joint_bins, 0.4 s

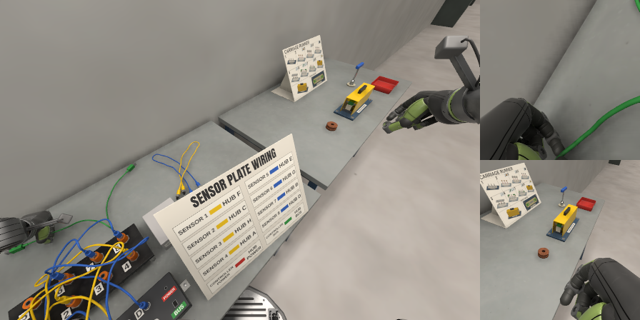R joints 38 60 -2 122 55 -100 75, 467 -355 342, 30 36 -88, 77 -64 0, 11, tips 18 29 107, 17 66 108, 7 44 74, -10 40 66, -21 39 59. L joints 13 94 -60 97 24 -35 83, 320 621 5, -13 21 -97, -86 -51 0, 0, tips 18 -35 106, 19 -51 108, 7 -44 67, -10 -42 60, -21 -41 54. Torso joints 452. Base. Head 0 48. Camera 100 1 620, 67 0 -74, 0 -100 0

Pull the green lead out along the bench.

129 127 127 128 127 127 128 30 128 128 128 128 128 128 128 128 128 128 128 128 128 128 128 128 127 128 127 129 129 127 117 126 154 142 124 94 142 128 130 132 128 130 132 128 129 131 128 128 128 128 128 128
